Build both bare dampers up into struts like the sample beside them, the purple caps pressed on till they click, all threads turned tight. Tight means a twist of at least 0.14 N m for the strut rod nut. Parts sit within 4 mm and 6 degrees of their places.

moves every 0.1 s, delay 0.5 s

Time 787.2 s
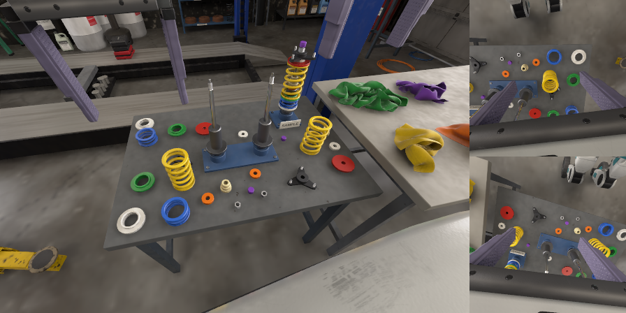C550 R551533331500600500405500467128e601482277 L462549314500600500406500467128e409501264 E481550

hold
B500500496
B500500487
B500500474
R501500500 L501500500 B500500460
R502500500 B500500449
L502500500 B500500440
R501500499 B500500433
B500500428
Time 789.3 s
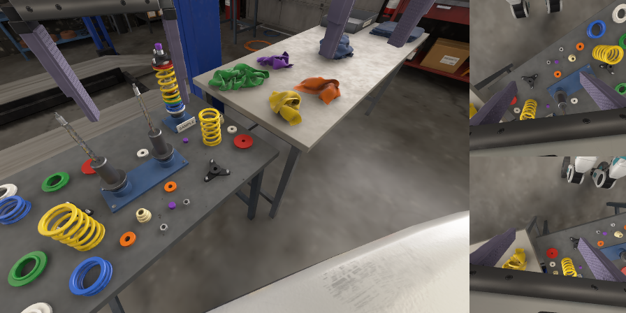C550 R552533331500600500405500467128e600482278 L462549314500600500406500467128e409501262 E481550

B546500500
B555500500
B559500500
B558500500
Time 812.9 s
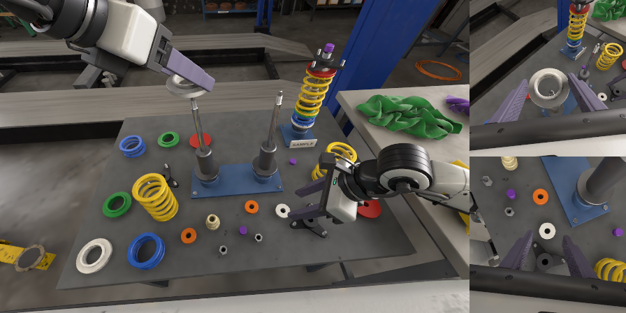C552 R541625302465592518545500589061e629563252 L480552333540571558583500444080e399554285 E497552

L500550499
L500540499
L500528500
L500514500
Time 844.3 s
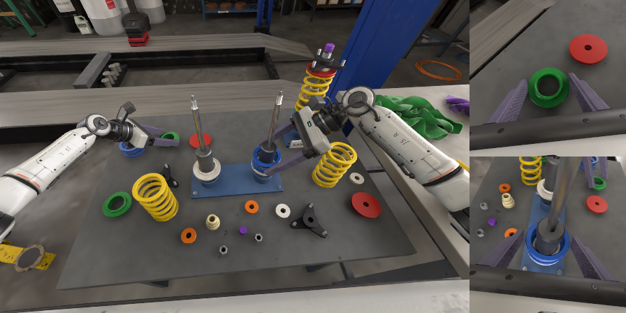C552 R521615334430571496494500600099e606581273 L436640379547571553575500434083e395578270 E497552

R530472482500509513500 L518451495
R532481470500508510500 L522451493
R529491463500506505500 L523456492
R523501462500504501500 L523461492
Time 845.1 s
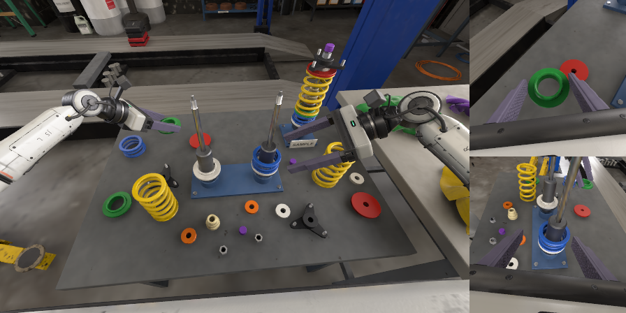C552 R537601326418557508509500600099e623575254 L443616377547571553575500434083e388569270 E497552

R506518474498501495500e501499478 L521470493
R506525469498502492500e496515471 L524465491
R506526469498503491500e495515469 L527462489
R505522474498503492500e497506475 L530461488
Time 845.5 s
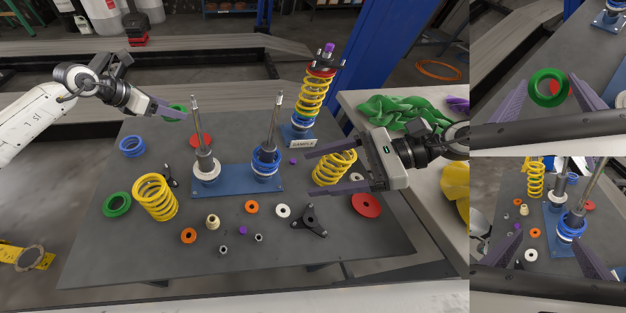C552 R545602311419558513515500599099e634559236 L453600374547571553575500434083e387564272 E497552

R503516483498502495500e498502485 L532460487500501500500
R502508492 L534461484
L535464482
L537467481
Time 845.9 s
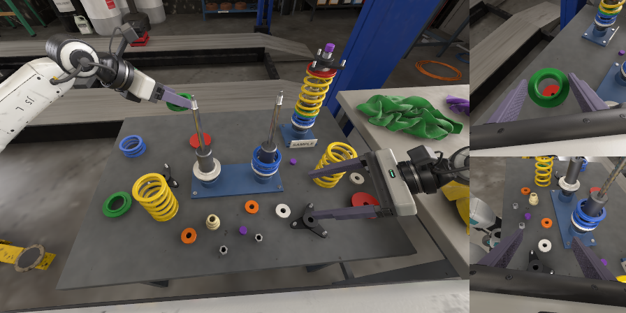C552 R547610300425565514517500598099e635557226 L462587370547571553575500434083e389560275 E497552

R500500500500500499500 L539470480
L541473478
L542477476
L543480475
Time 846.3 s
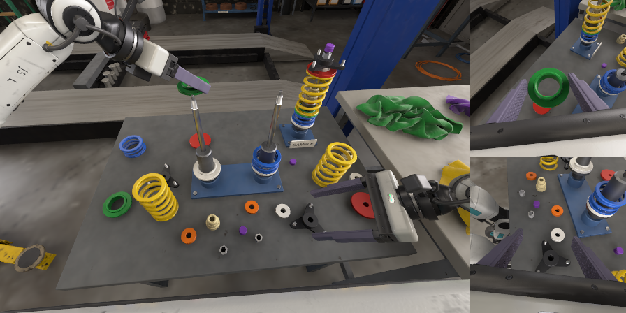C552 R549618292431570515521500598099e634559218 L476570364547571553575500433083e394553282 E497552

L544484474
L545488474
L543492475
L539497477
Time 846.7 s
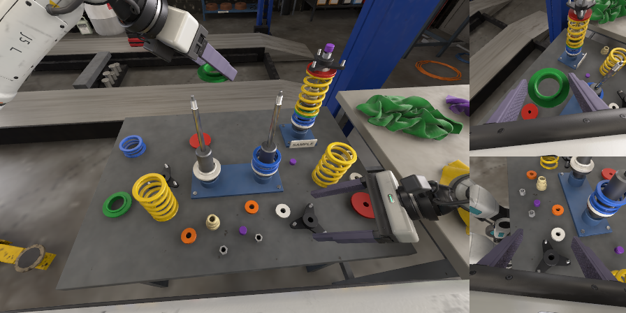C552 R549618292431571514521500598099e634559219 L493557355547571553575500433083e403546289 E497552

L529507482
L516518490
L506531496
L501542499
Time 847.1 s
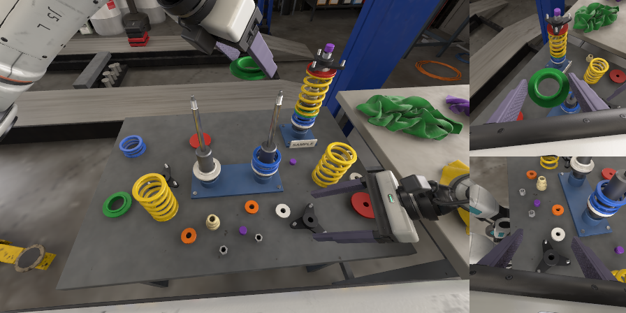C552 R549618292431571514521500598099e634559219 L512549344547571553575500434083e416539296 E497552

L500549500
L500552500
L500553500
L500552500
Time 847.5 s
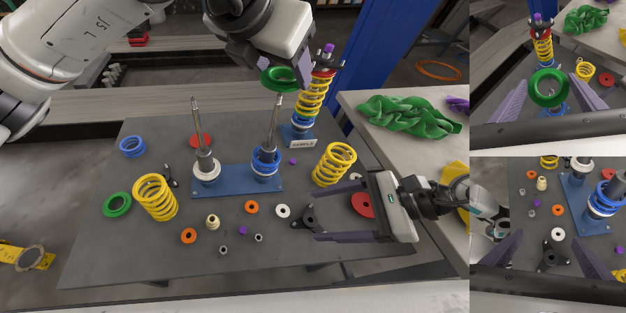C552 R549618292431571514521500598099e634559219 L525552336547571553575500434083e426538298 E497552

L499545500
L499534500
L500522500
L500510500
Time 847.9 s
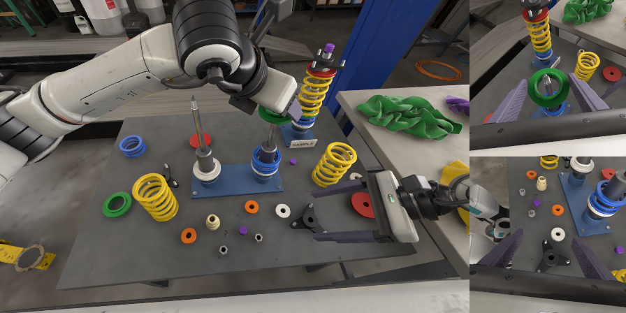C552 R549618292431571514521500598099e634559219 L525573336547571553575500433083e423550296 E497552

hold
hold
hold
hold
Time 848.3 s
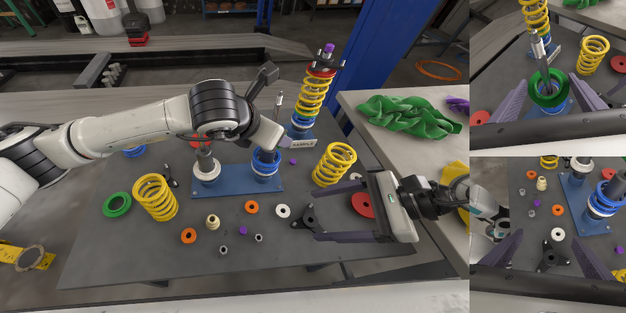C552 R549618292431571514521500598099e634559219 L525592336547571553574500433083e420562293 E497552

hold
L500499500
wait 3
L501504499
L501509499
L500511500
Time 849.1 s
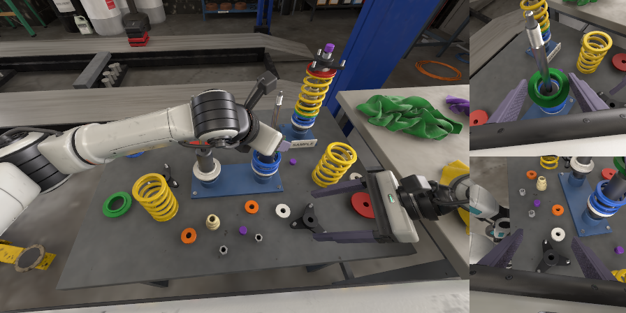C552 R549618292431571514521500598099e634559219 L525595336547571552574500433083e420563292 E497552

L499511500
L499513500
L500516500
L500517500e499507497
L500517500e499507497
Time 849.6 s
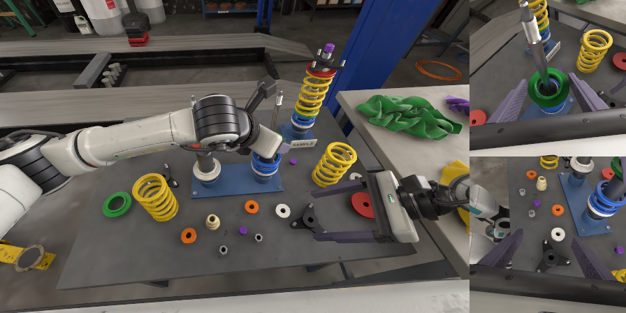C552 R549618292431571514521500598099e634559219 L525597336547571552574500433083e420564292 E497552

L500515500e499506497
L500512500e500504498
L500507500
hold
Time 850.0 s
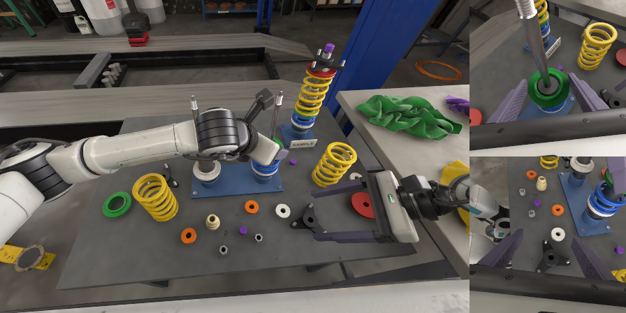C552 R549618292431571514521500598099e634559219 L525603336547571552574500433083e420567290 E497552

hold
R500500500500500500460 L500500500500500500517
R500500500500500500460
R500500500500500500460
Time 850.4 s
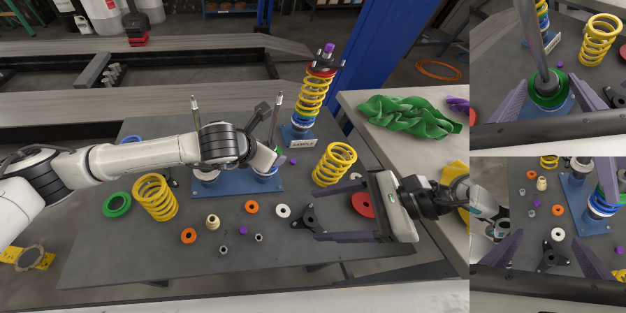C552 R549617292431571514521500598099e634559219 L525609336547571552574500433083e420569289 E497552

hold
hold
R500500500500500500478
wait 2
R498500501500500501500 L499498499
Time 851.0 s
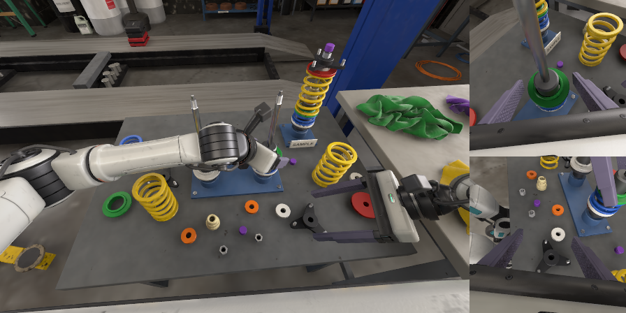C552 R549617292431571514521500598099e634559219 L525609336547571553574500433100e419569289 E497552

R489503503501502502500 L493491493
R478507505501504504500 L487483486500499500500
R469509507502505506500 L480476477499499501500
R465511510502506506500e496516517 L473473472498499502500
R462512515501506505500e484543513 L468474469498499502500
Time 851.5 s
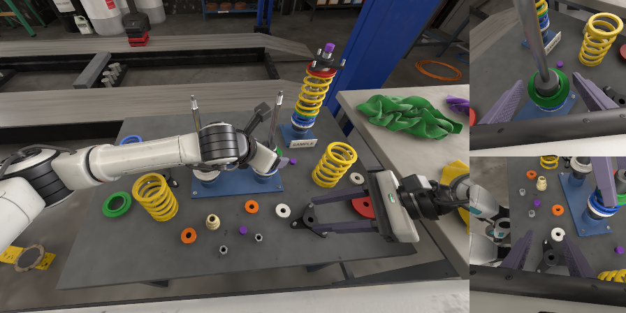C552 R549617292431571514521500598058e634559219 L525609336547571552574500433100e419569289 E497552

R458513519501504505500e473559512 L464476469497498503500
R458514521501503503500e468557515 L460480471496498504500
R463515520e468547517 L456484475495498504500
R473515515 L451490482495498503500
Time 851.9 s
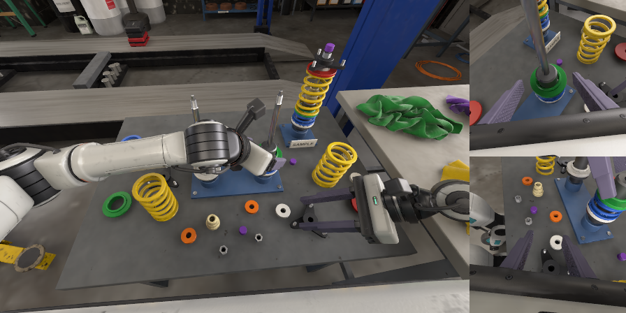C552 R541620294428567519525500597058e634559224 L520602330547571553575500434100e415567289 E497552

R483513509500501500500 L448495491496498503500
R493508504 L448500502
L449504512498499502500
R500500500 L451508520
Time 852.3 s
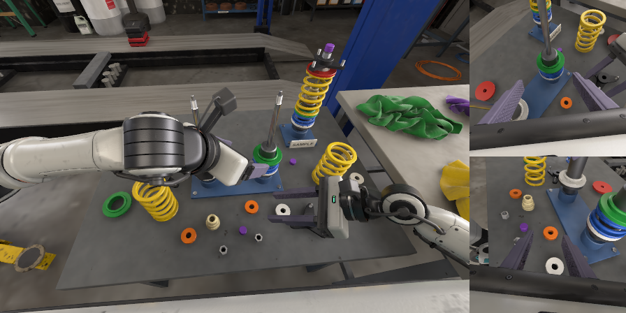C552 R523626302425562525532500595058e624581230 L504592317543575551577500436100e403561286 E497552

L454510525500500500500
L456512528e477490464
L457513529501500499500
L459515530502501499500
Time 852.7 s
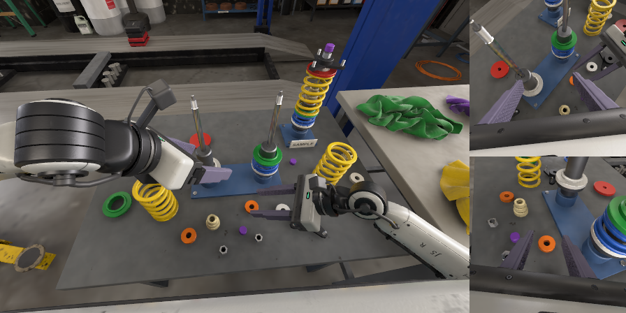C552 R515631306425562525533501595058e616591234 L483589313539579548578500438100e384556273 E497552

L459516530
L459517529502501499500
L460518529
L460519528502501499500
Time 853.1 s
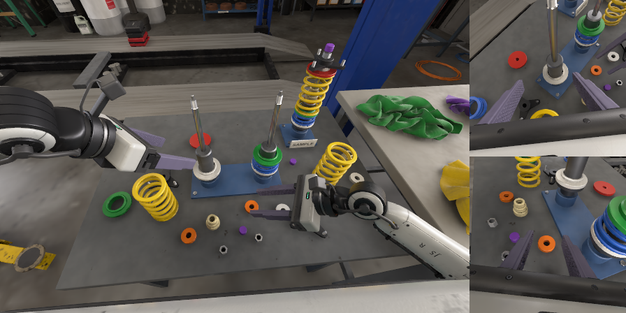C552 R515631306425562526533500594058e616591234 L462593323538579548578500438100e371552255 E497552

L460520528503501499500
L459521527503501499500
L460522526502501499500
L460523525502501499500
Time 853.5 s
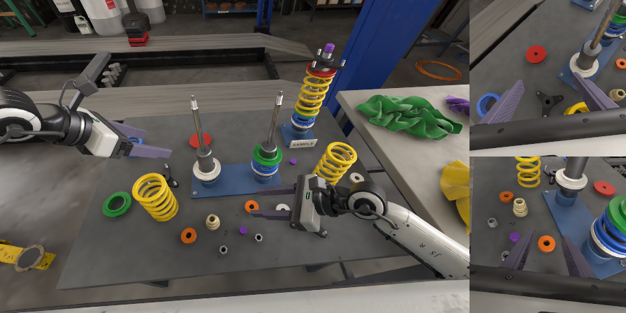C552 R515631306425562526533500594058e616591234 L444600336541577549577499437100e367551246 E497552

L461524525503501499500
L462525524503501499500
L465525522502500499500
L475523517502500499500
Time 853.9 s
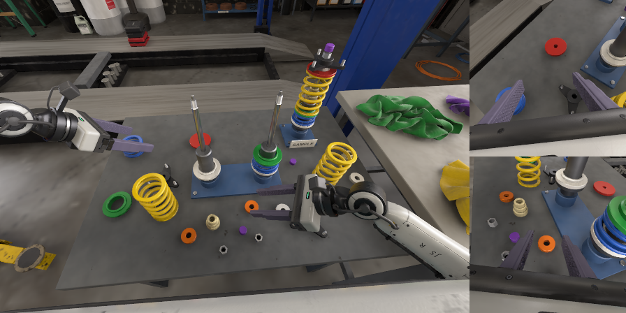C552 R515631306425562526533500594058e616591234 L426609348543575550576500435100e368553246 E497552

L485518511
L493510506
L497503502
hold
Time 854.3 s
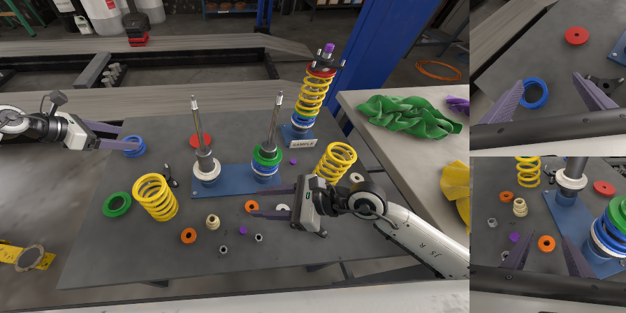C552 R515631306426562526533500594058e616591234 L409619359546572552575500434100e371559250 E497552

hold
R496509502 L502507503
R492518503 L503514505
R491520503 L505519506
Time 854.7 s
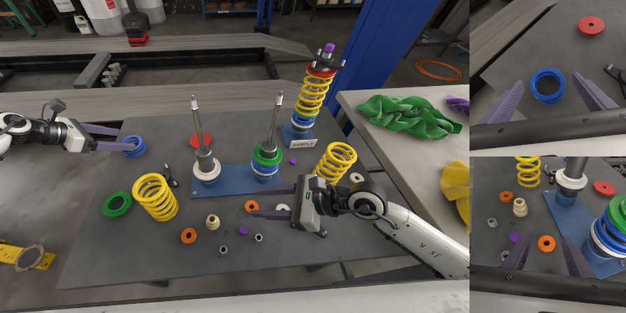C552 R515631306426562526533500594058e616591234 L402627364548570553575500433100e375564255 E497552

R493517503 L504518506
R496511501 L505516505
L504513504
R500500500 L502507502
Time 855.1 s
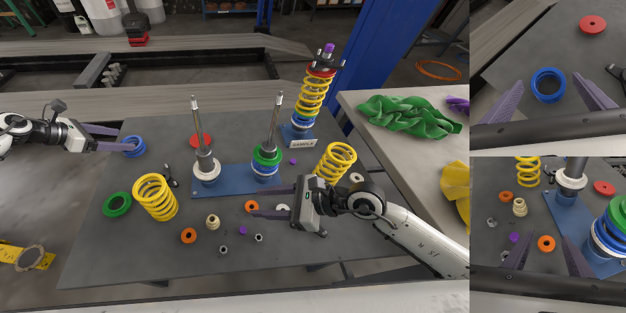C552 R514633307425562526533500595058e615592234 L402628365547571553575500434100e376565256 E497552

hold
L499500500
hold
R500500500500500500474 L500500500500500500473
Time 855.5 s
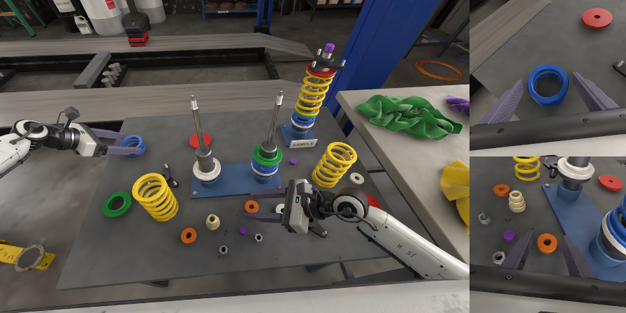C552 R511640308425561526533500595058e611595234 L404635367547571553575500434100e380568260 E497552

L500500500
hold
hold
hold
hold
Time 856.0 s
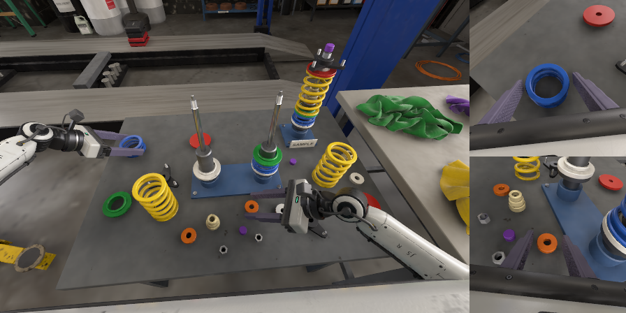C552 R511640308425562526533500594058e611595234 L404637368547571553575500434100e381569260 E497552

R500498500 L500498500
R500487500 L502487499
R500473500 L504473499
R501459501 L510461496
